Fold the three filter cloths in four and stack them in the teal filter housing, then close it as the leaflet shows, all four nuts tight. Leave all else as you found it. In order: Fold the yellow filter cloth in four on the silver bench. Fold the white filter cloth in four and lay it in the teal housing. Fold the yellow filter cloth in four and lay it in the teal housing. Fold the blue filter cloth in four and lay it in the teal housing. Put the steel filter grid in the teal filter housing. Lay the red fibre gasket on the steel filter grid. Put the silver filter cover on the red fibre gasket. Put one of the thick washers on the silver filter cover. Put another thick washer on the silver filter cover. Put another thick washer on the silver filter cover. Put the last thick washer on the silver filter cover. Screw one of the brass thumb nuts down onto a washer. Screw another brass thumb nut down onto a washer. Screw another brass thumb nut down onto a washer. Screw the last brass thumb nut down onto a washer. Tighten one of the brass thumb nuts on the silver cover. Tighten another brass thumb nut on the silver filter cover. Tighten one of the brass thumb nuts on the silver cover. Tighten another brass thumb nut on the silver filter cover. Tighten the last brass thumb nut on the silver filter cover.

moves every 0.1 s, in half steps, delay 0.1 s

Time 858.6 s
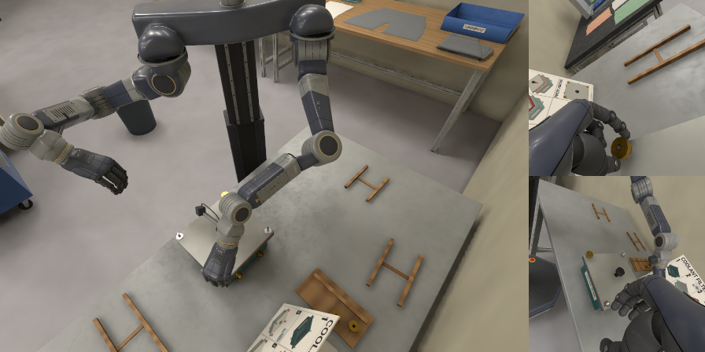C550 R382650376499600500600501494040t515519624i521574626m504574625r487575622l472576609e359627443 L456699324500600500548500588005t499467624i530439626m506456570r490459562l478459555e534642392

Lt508508500i492492500
Lt515509500i485492500
Lt517506500i485495500
Lt511501500i491501500
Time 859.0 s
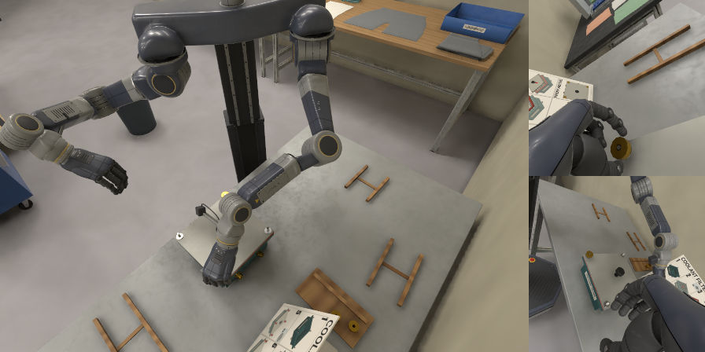C550 R382650375499600500600501494040t515519624i521574626m504574625r487575622l472576609e359627443 L456699324500600500548500588015t505474624i524431625m506456570r490459562l478459555e534642392

Lt505493499i497508499
Lt502487498i501513498
Lt498487497i502513497
hold
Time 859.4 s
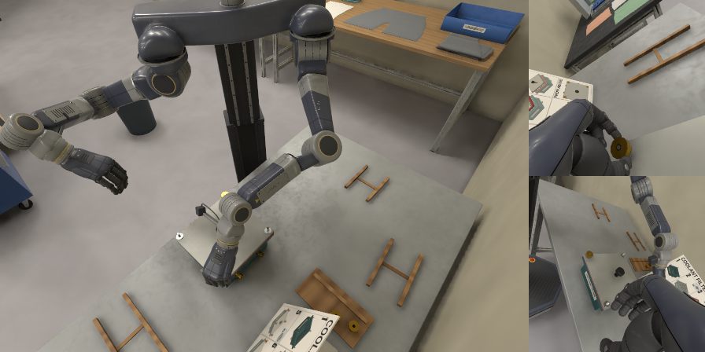C550 R382650375499600500600501494040t515519624i521574626m504574625r487575622l472576609e359627443 L456699324500600500548500588014t516473624i515433625m506456570r490459562l478459555e534642392

Lt497488497i502512497
Lt496488497i503512496
Lt496487497i505513496
Lt495485498i505513497
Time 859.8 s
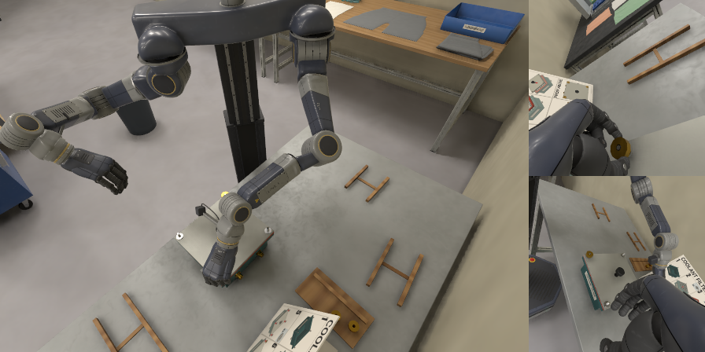C550 R382650376499600500600501494040t515519624i521574626m504574625r487575622l472576609e359627443 L456699324500600500548500588013t512472624i518434625m506456570r490459562l478459555e534642392

Lt496484498i505514497
Lt498483498i503514497
Lt500484498i501515497
Lt496496500i503503500
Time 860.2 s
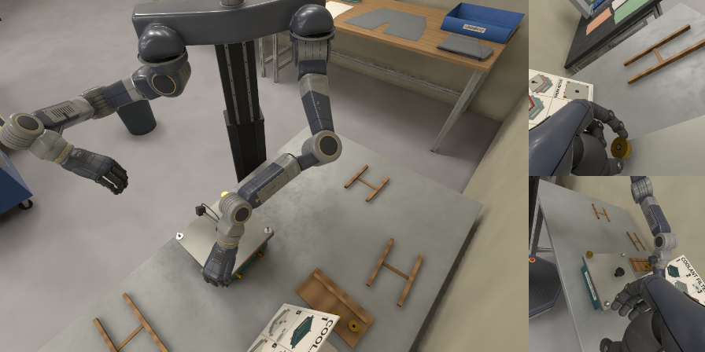C550 R382650376499600500600501494040t515519624i521574626m504574625r487575622l472576609e359627443 L456699324500600500548500588006t503468624i527438626m506456570r490459562l478459555e534642392

Lt496499500i504500500
Lt495501499i504498499
Lt499503499i502497499
Lt505507500i495493500
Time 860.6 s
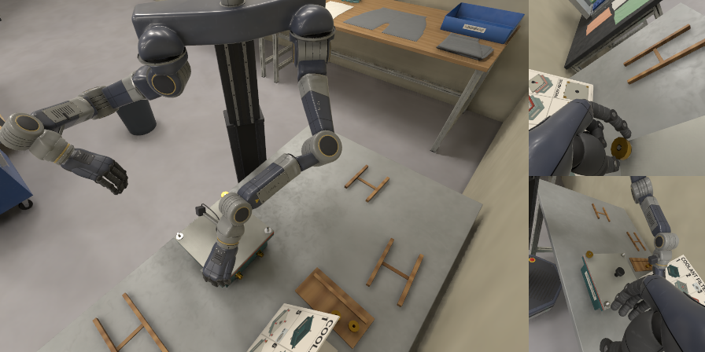C550 R382650375499600500600501494040t515519624i521574626m504574625r487575622l472576609e359627443 L456699324500600500548500588005t498467624i532439625m506456570r490459562l478459555e534642392

Lt513509500i488491500
Lt517508500i484493500
Lt513503500i488498500
Lt507496499i494505499
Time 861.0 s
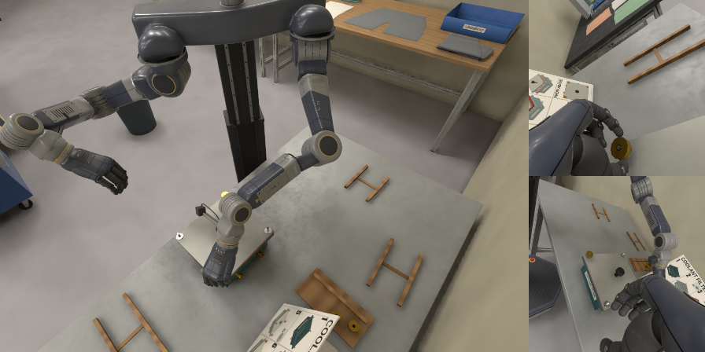C550 R382650376499600500600501494040t515519624i521574626m504574625r487575622l472576609e359627444 L456699324500600500548500588019t512476624i518429625m506456570r490459562l478459555e534642392

Lt503489498i500512498
Lt501486497i501514497
Lt498488498i502512498
Lt497488498
Lt497488497i504512497
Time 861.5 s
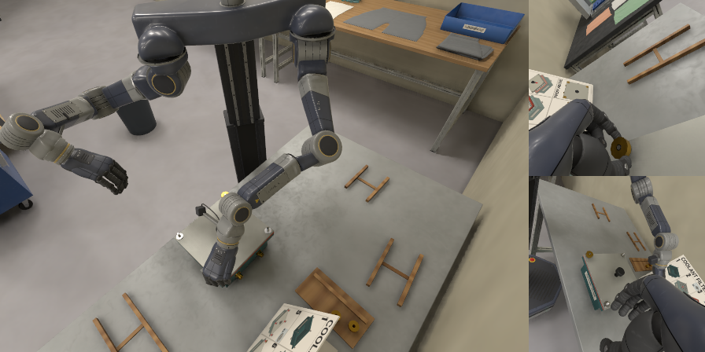C550 R382650375499600500600501494040t515519624i521574626m504574625r487575622l472576609e359627443 L456699324500600500548500588013t515472624i515434625m506456570r490459562l478459555e534642392

L502500502t496487497i505513496
Lt495486497i505513496
Lt495485497i504514496
Lt497483498i503514497
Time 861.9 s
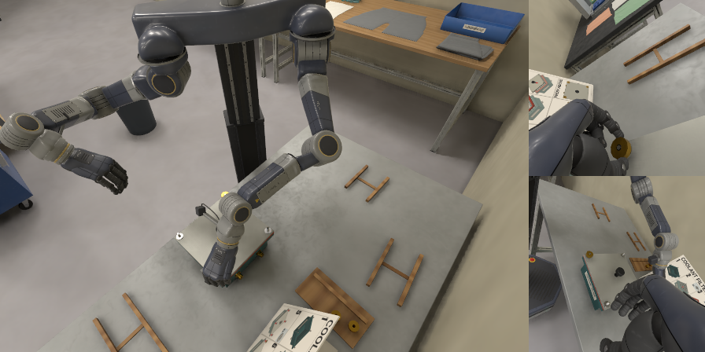C550 R382650376499600500600501494040t515519624i521574626m504574625r487575622l472576609e359627443 L456699324500600500548500588012t510472624i521435625m506456570r490459562l478459555e534642392

Li502514497
Lt502484498i500514497
Lt496498500i503502500
Lt495501500i504498500
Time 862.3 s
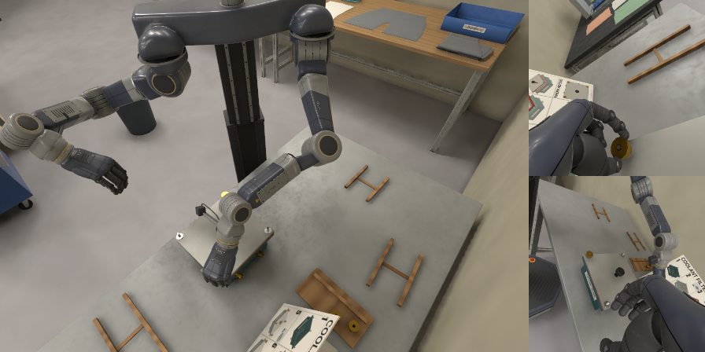C550 R382650376499600500600501494040t515519624i521574626m504574625r487575622l472576609e359627443 L456699324500600500548500588004t501467624i529440625m506456570r490459562l478459555e534642392

Lt496502500i503497500
Lt502505500i499494500
Lt510508500i491492500
Lt517509500i485492500
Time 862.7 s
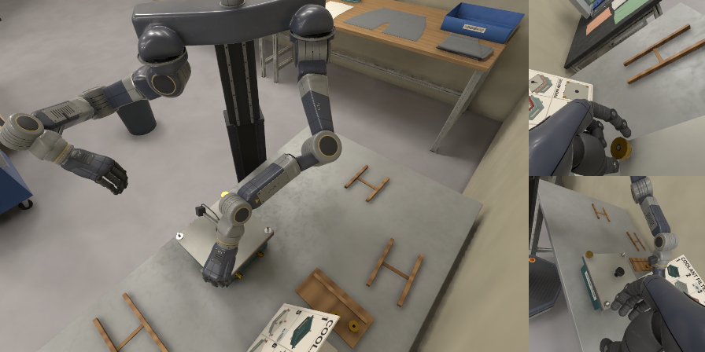C550 R382650375499600500600501494040t515519624i521574626m504574625r487575622l472576609e359627443 L456699324500600500548500588008t497469624i532437625m506456570r490459562l478459555e534642392

Lt516506500i486495500
Lt510499499i492502499
Lt504491498i498509498
Lt501486497i501514497
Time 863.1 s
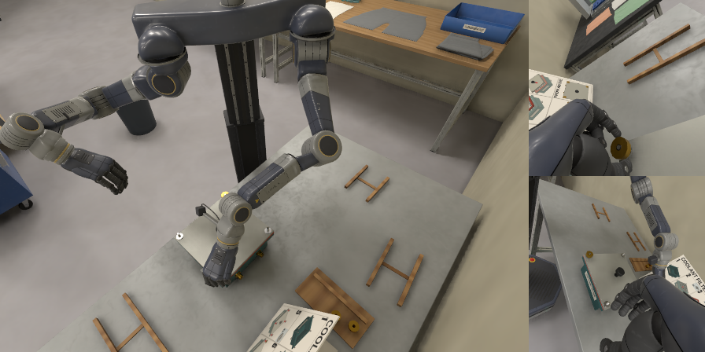C550 R382650376499600500600501494040t515519624i521574626m504574625r487575622l472576609e359627444 L456699324500600500548500588019t514477624i516429626m506456570r490459562l478459555e534642392

Lt498487498i502513498
Lt497488498
Lt497488497i502512497
Lt496487497i503512497
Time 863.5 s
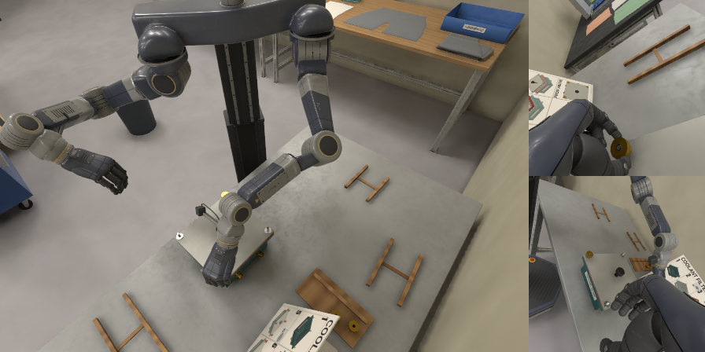C550 R382650376499600500600501494040t515519624i521574626m504574625r487575622l472576609e359627443 L456699324500600500548500588013t514473624i516434626m506456570r490459562l478459555e534642392

Lt496486497i504513496
Lt496485497i505513496
Lt497484497i505514496
Lt498484497
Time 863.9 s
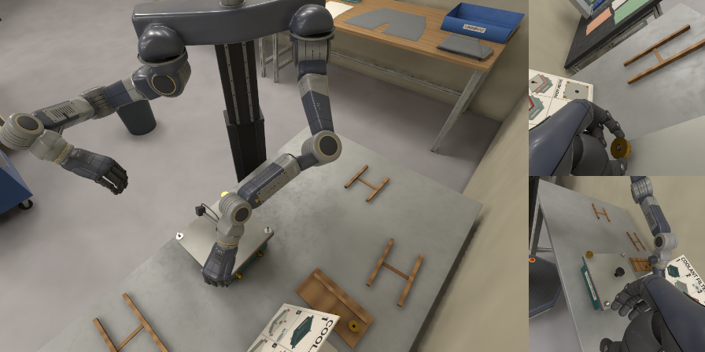C550 R382650376499600500600501494040t515519624i521574626m504574625r487575622l472576609e359627443 L456699324500600500548500588011t508471624i522435625m506456570r490459562l478459555e534642392

Lt500484498i501514497
Lt496497500i502502500
Lt496500500i504499500
Lt496502500i504497500
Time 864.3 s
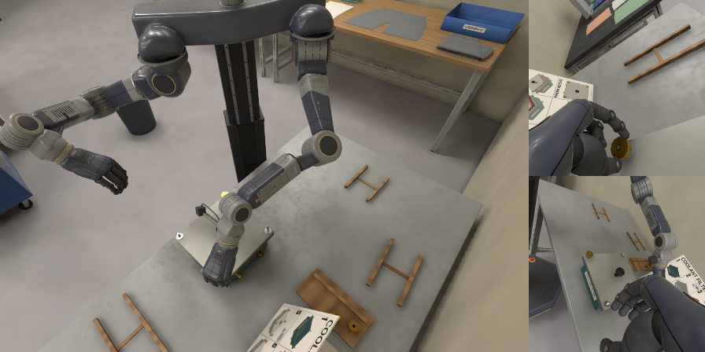C550 R382650376499600500600501494040t515519624i521574626m504574625r487575622l472576609e359627443 L456699324500600500548500588006t501468624i528438625m506456570r490459562l478459555e534642392

Lt500504500i501496500
Lt506507500i494494500
Lt513507500i487493500
Lt515506500i485495500
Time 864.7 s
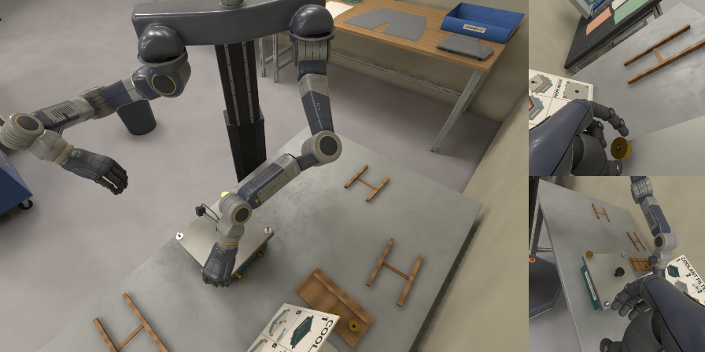C550 R382650375499600500600501494040t515519624i521574626m504574625r487575622l472576609e359627443 L456699324500600500548500588014t503473624i527433625m506456570r490459562l478459555e534642392

Lt511501499i490500499
Lt506494499i496507499
Lt502487498i501513498
Lt501486498i502514498
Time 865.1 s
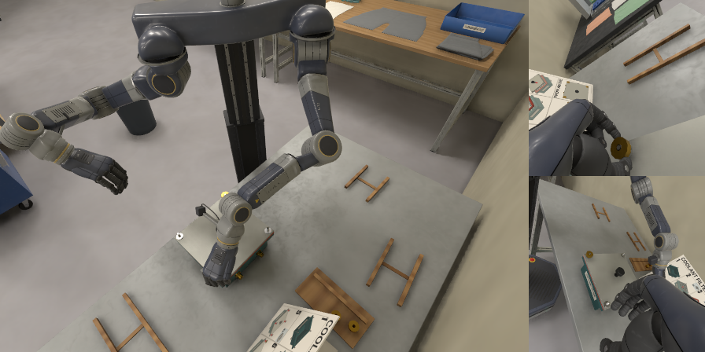C550 R382650376499600500600501494040t515519624i521574626m504574625r487575622l472576609e359627444 L456699324500600500548500588015t516474624i515433625m506456570r490459562l478459555e534642392

Lt498488497
hold
Lt498489497
Lt498489497i502512497
Lt498488497i503512496
Lt497488497
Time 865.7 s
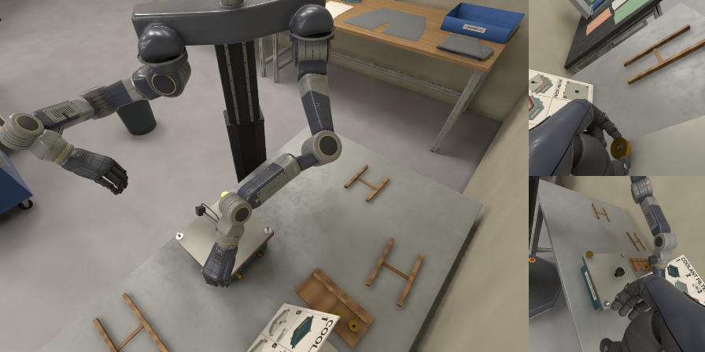C550 R382650376499600500600501494040t515519624i521574626m504574625r487575622l472576609e359627443 L456699324500600500548500588013t514472624i515434626m506456570r490459562l478459555e534642392

Li503512496
hold
hold
Lt499501500i501498500
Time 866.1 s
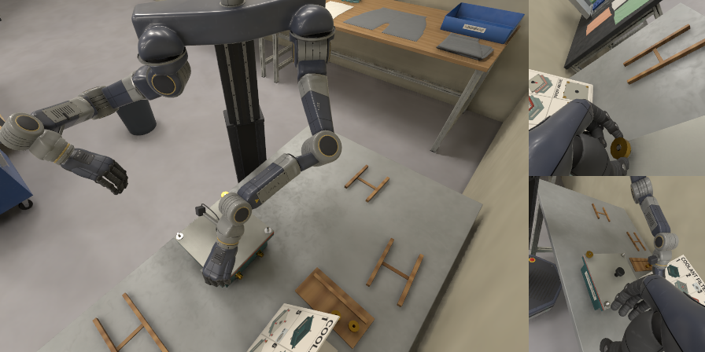C550 R382650375499600500600501494040t515519624i521574626m504574625r487575622l472576609e359627443 L456699324500600500548500588012t511472624i518435625m506456570r490459562l478459555e534642392

Lt499504500i502495500
Lt499504500i501495500
Lt501503500i498497500
Lt504502500i496498500
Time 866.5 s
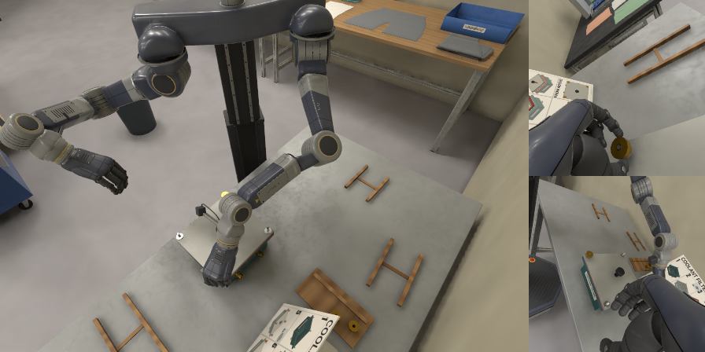C550 R382650376499600500600501494040t515519624i521574626m504574625r487575622l472576609e359627443 L456699324500600500548500588016t510475624i520432625m506456570r490459562l478459555e534642392

Lt506501500i495499500
Lt505499500i497501500
Lt503495500i499505500
Lt501489499i501511499
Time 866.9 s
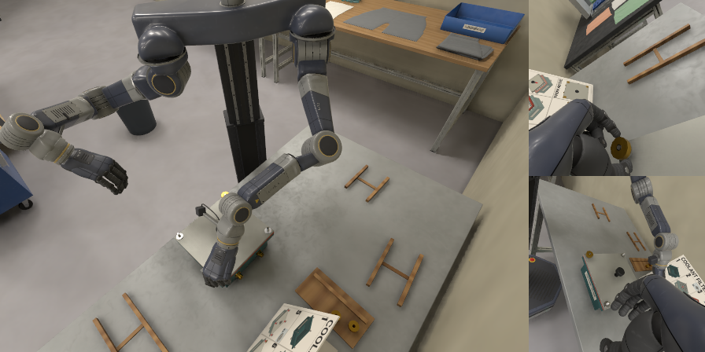C550 R382650375499600500600501494040t515519624i521574626m504574625r487575622l472576609e359627443 L456699324500600500548500588020t516477624i515429625m506456570r490459562l478459555e534642392

Lt500486497i501514497
Lt498487497i502513497
hold
Lt498488497
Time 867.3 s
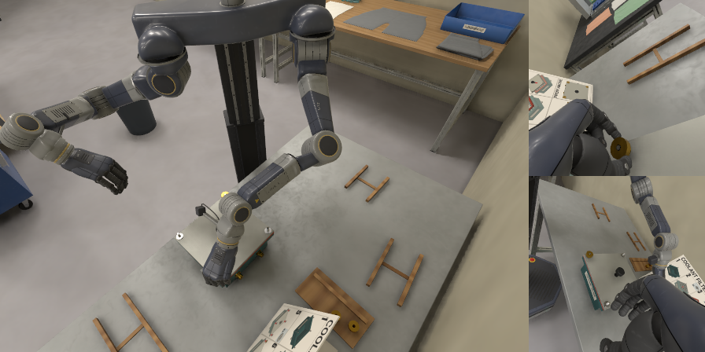C550 R382650376499600500600501494040t515519624i521574626m504574625r487575622l472576609e359627443 L456699324500600500548500588014t516473624i515433625m506456570r490459562l478459555e534642392

Lt498488497
hold
hold
hold
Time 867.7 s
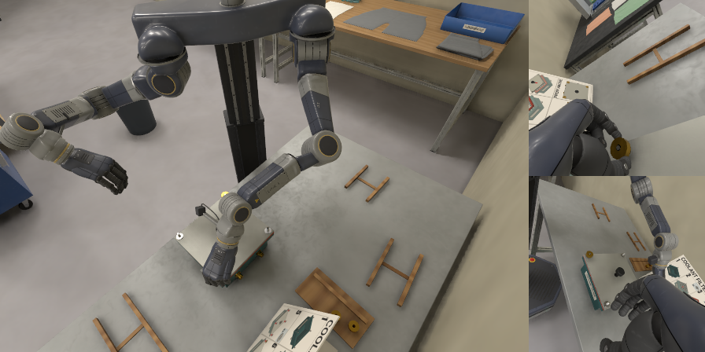C550 R382650376499600500600501494040t515519624i521574626m504574625r487575622l472576609e359627443 L456699324500600500548500588014t515473624i516433625m506456570r490459562l478459555e534642392

Lt498488497
hold
Lt501489497i501511497
Lt500496499i500504499
Lt500503500i500497500
Lt499504500i500496500
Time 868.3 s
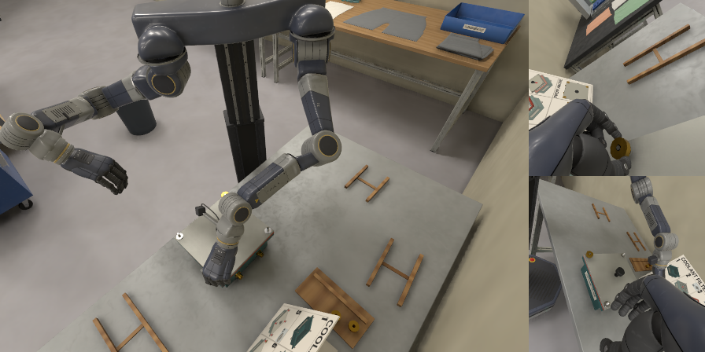C550 R382650376499600500600501494040t515519624i521574626m504574625r487575622l472576609e359627443 L456699324500600500548500588014t515473624i516433625m506456570r490459562l478459555e534642392

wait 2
Lt500501500
hold
Lm500500501r500500501l500500501
Lm500501504r500501503l501501503
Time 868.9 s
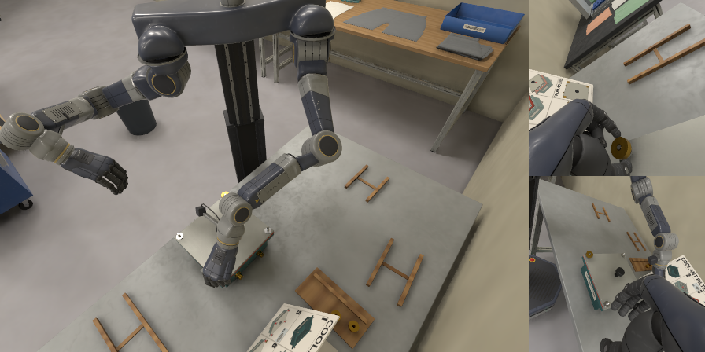C550 R382650375499600500600501494040t515519624i521574626m504574625r487575622l472576609e359627443 L456699324500600500548500588020t514477624i516429625m506456570r490459562l478459556e534642392

Lt501500500i499500500m500500502
Lt501496500i499503500m500500503r500501503l501501503
Li500504500m500500502
Lt500496500i500505500
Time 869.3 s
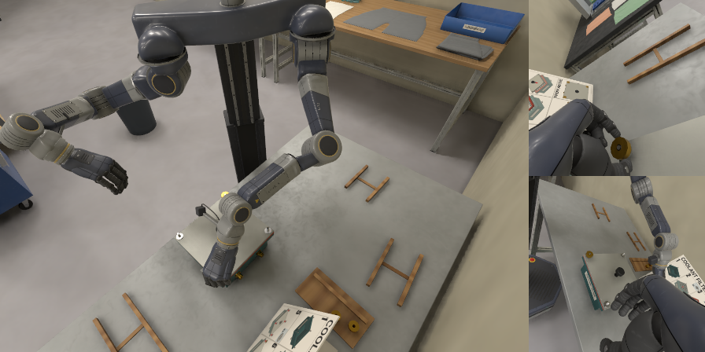C550 R382650375499600500600501494040t515519624i521574626m504574625r487575622l472576609e359627443 L456699324500600500548500588017t515475624i515430625m506456573r490460565l479461559e534642392

Lt500501500i500505500
Lt500498499i500503499
Lt501493499i501507498m500500498r500499498l500500498
L502500504t501489498i501509497m500500497r500500497
Lt501490498m500500497l501500497
Li501509498m500500497r500500497
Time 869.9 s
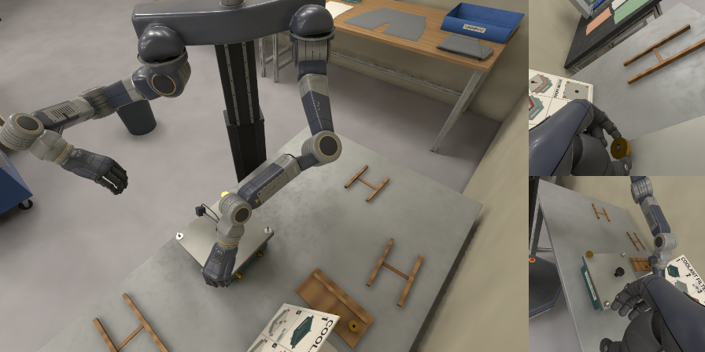C550 R382650375499600500600501494040t515519624i521574626m504574625r487575622l472576609e359627444 L456699324500600500548500588014t515473624i515433625m507456572r490460564l479461558e534642392

Lm500500497r500500497l501500497
Lm500500497r500500497
Lm500500497r500500497l500500498
Li501510498m500500497r500500497l500500498
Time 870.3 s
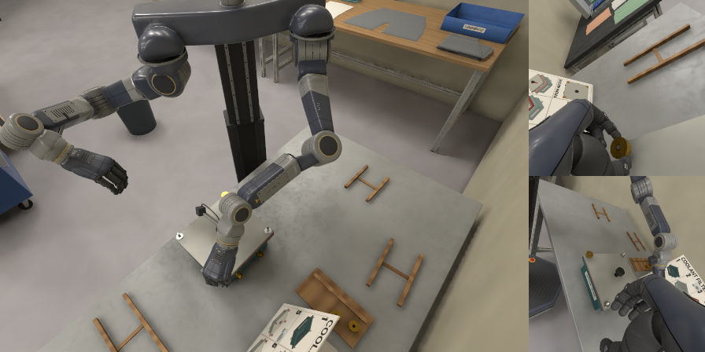C550 R382650376499600500600501494040t515519624i521574626m504574625r487575622l472576609e359627444 L456699324500600500548500588014t515473624i515433625m507456568r491460560l480461555e534642392

hold
Lm500500497r499499498l500499498
hold
hold
